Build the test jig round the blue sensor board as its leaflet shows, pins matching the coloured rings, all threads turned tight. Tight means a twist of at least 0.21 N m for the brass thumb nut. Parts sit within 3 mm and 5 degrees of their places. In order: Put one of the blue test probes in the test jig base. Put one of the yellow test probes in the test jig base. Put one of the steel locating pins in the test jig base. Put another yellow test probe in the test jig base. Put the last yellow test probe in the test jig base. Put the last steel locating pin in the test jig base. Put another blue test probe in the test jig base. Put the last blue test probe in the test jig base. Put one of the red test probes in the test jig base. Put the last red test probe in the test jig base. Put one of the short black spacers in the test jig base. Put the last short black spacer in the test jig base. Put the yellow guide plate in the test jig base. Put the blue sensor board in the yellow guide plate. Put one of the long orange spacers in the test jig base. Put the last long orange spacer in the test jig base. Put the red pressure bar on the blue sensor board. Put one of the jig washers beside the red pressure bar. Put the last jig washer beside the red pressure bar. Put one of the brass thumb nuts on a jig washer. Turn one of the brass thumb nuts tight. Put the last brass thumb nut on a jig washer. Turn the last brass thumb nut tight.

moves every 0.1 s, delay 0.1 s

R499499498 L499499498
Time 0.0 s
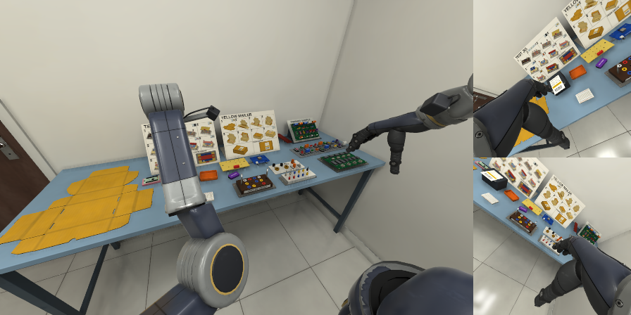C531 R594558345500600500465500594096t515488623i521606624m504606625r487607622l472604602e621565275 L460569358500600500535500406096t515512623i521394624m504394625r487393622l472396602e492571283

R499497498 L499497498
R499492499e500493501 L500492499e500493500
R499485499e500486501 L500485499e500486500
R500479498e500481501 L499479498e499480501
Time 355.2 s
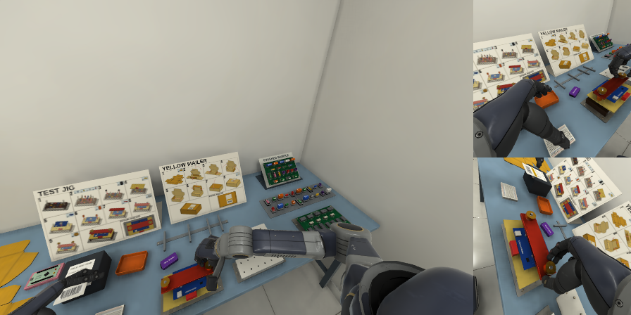C531 R478654321500600500410500544030t515524624i524570625m506569625r490540566l478539560e581607314 L399642292553583519506519402096t515512623i521394624m504394625r487393622l472396602e413626195

Rt500504500i500496500m500495500
Rt500504500i500496500m500495500
Rt500499500i500495500m501500500
Rt500503499i500499500m500498499
Rt501514496i499495498m499493497r500500498l501501498
Rt502522493i498491497m499489496r500500497
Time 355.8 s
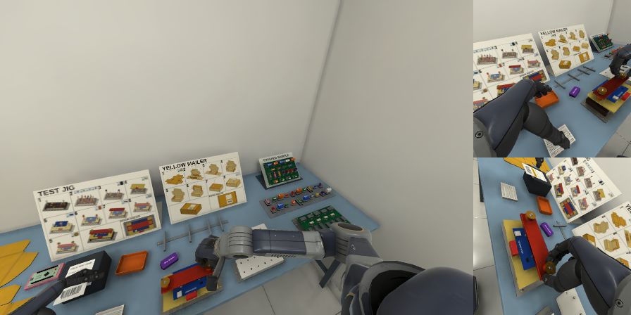C531 R478654321500600500410500544023t515527625i524565626m507565626r490540566l478539560e581607313 L399642292553583519506519402096t515512623i521394624m504394625r487393622l472396602e413626195

Rl501501497
R500499499500505500500r500500497e497503500
R500499499500513500500t503520494i499490497m500490496r500500497l501500498e493510497
R500499499500517500500t504523492i499489496m500488495l500500498
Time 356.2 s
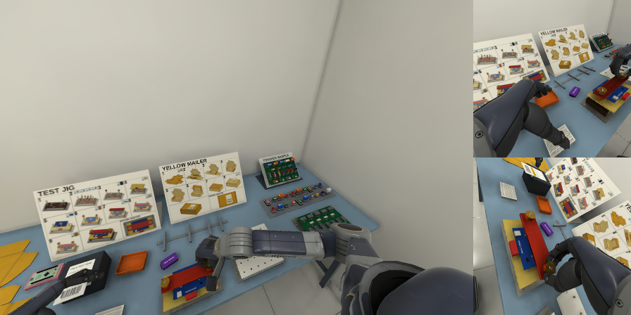C531 R478654321500600500412500547019t514529624i524564625m506564625r490540563l479540557e580607313 L399642292553583519506519402096t515512623i521394624m504394625r487393622l472396602e413626195

R500499499500518500500t505526490i498488496m499487494r500500497l500500498
R501499500500518500500t506528490m499486494l500500498
R501499500501517500500r500501497l500501498
R502499501501512500500t507527490m499485493l500501498
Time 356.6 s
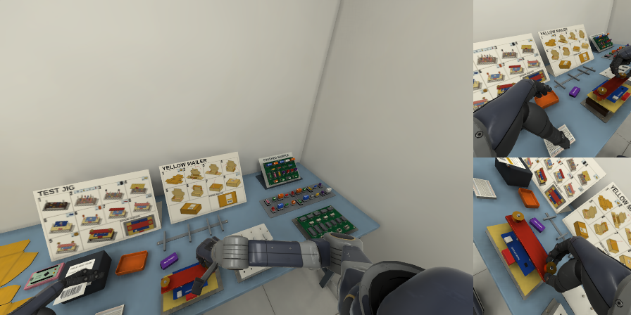C531 R478654320500600499427500568018t513530624i524562625m506565625r490540559l479540554e576614310 L399642292553583519506519402096t515512623i521394624m504394625r487393622l472396602e413626195

R502499501i498491497m499484493r500501498l500501498
hold
R503499501500501500500
Rt508527490r500502499l500501499
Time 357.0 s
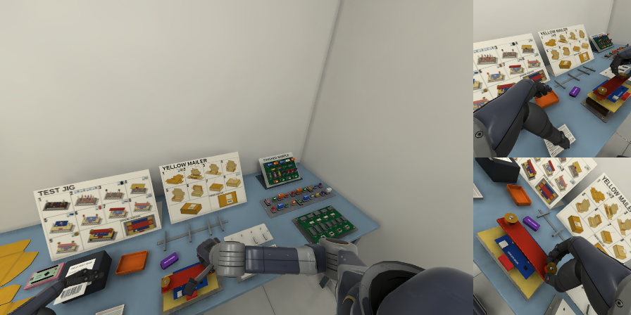C531 R478654320500600500434500575018t512530624i524561624m506565625r490541557l478541552e573617309 L399642292553583519506519402096t515512623i521394624m504394625r487393622l472396602e413626195

Rt508524491i498492497m499485494r500501499
R502500501t504511497i499496499m499493498
Rt500499500i500501500m500501500r500499501l500499501
Rt500498500i500502500m500502500r500499501
Rt500498500i500503500m500503500
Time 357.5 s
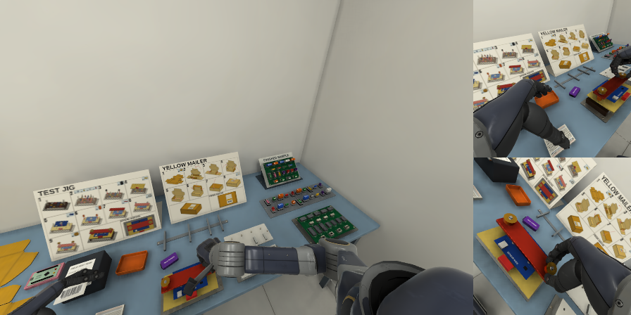C531 R478654321499600500435500576021t512528624i524562625m506566626r490541556l478541551e573617309 L399642292553583519506519402096t515512623i521394624m504394625r487393622l472396602e413626195

Rt500497500i500504500m500504500
Rt501493500i500508500m500505500r500499502l501500502
Rt502494500i500508500r500500504
Ri500505500r500499503l501499505
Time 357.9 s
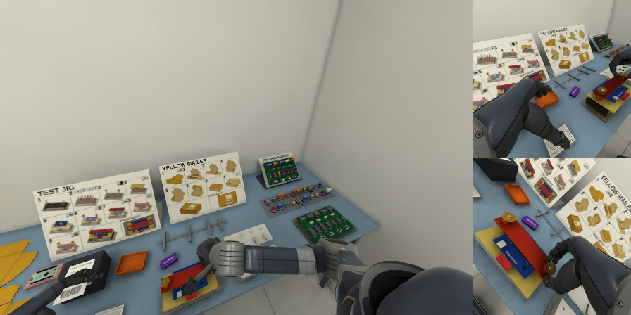C531 R478654321500600500435500576032t513523624i524569625m507571626r490540558l478541553e573617309 L399642292553583519506519402096t515512623i521394624m504394625r487393622l472396602e413626195

Rt501499500r500500506
Rt501500500l500500503
R501494499l500500502
R501485499r500500502
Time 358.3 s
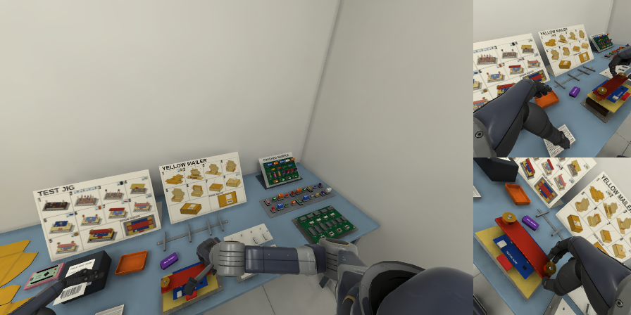C531 R478654321500600500435500576036t515521624i524572625m507572626r490540564l478540557e573617309 L399642292553583519506519402096t515512623i521394624m504394625r487393622l472396602e413626195

R503476499e497491510
R507470498l500500501
R516468496500501499500
R526470493500503499500l500499501
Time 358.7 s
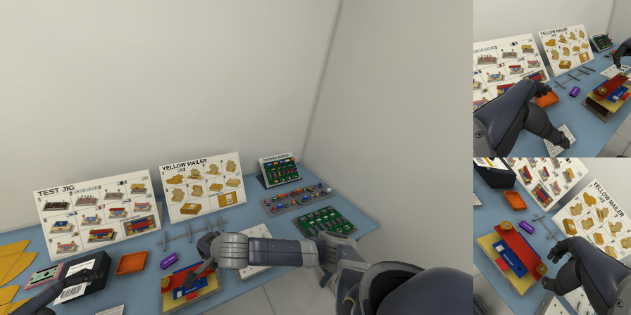C531 R480643320500600500435500576036t515521624i524572625m507572626r490540566l478540559e572614312 L399642292553583519506519402096t515512623i521394624m504394625r487393622l472396602e413626195

R530477492500505500500
R529485493500505500500
R523492494500503499500l501500500e516496494
R516495496500502499500
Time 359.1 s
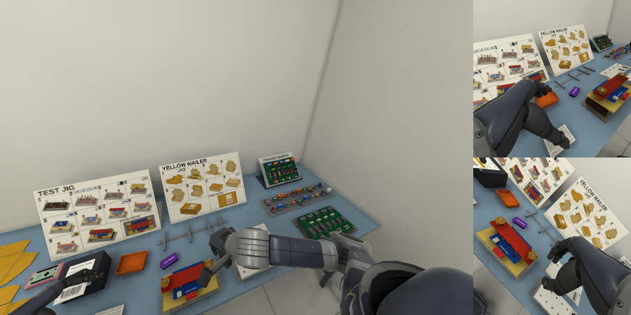C531 R492634317500600500440500580036t515521624i524572625m507572626r490540566l478539560e579613310 L399642292553583519506519402096t515512623i521394624m504394625r487393622l472396602e413626195

R509497498
R504499498
hold
hold
